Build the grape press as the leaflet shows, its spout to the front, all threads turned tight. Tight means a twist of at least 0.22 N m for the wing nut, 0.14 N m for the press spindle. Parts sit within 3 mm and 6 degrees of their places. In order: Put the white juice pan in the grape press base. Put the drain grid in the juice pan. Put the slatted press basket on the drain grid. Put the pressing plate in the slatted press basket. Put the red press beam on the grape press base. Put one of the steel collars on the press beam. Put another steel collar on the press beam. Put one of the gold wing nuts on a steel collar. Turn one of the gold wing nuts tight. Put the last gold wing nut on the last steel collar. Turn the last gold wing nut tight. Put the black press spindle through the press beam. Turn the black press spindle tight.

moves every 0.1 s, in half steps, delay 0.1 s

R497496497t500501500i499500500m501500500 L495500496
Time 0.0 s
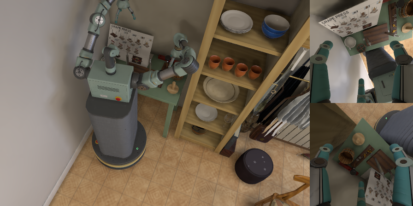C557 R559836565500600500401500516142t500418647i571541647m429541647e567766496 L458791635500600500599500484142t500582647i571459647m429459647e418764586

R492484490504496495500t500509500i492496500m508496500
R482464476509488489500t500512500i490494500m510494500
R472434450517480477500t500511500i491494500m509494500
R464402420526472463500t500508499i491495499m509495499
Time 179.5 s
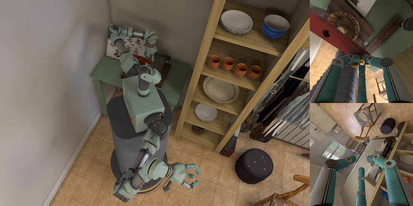C557 R561770329583556501491511599030t500477647i520511647m480511647e480799320 L511861596500600500567500574014t500513645i510492646m483492646e445785583

L503496497500534500500t500486492i482513487m522509488
L503494497500534500500
L504494495500534500500
L504496495500534500500i484510490m524508488
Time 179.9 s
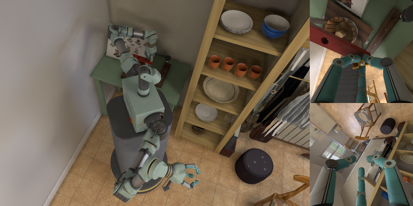C557 R561770329583556501491511599030t500477647i520511647m480511647e480799320 L511861596500600500579500562013t500512645i509495645m481493646e445785584

L505496494500534500500
L505496494500528500500t499487493i486510490m526506487
L506496492500524500500
L502496496500498500500
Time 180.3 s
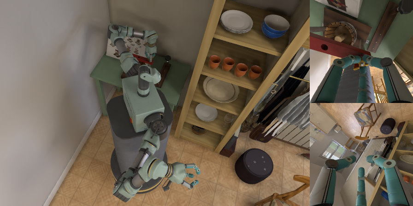C557 R561770329583556501491511599030t500477647i520511647m480511647e481799320 L511861596500600500587501550012t500512645i507494645m479494646e445785584

Lt499488493i488510491m529505486
hold
Lt499488493m529505486
Lt499488493
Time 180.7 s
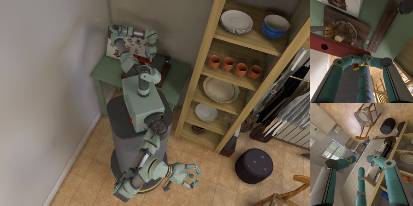C557 R561770329583556501491511599030t500477647i520511647m480511647e481799320 L511861597500600499586501551012t500511645i507494644m480493647e445785584

L501498498500500500500t498488493
Lt498488493m529505485
Lt498488493
Lt498489493
L501498498500500500500t498489494i488509492
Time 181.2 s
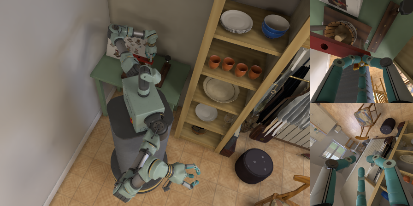C557 R561770329583556501491511599030t500477647i520511647m480511647e480799320 L511861597500600499586501552012t500511645i507494644m480492647e445785584

Lt498489494
Lt498489494m529505485
Lt498489494
Lt498489494
Lt499494497i493505496m516505493
Lt500499500i499501500m502501500
Lt500501500i501499500m499499500
Lt500503500i502499500m498498500
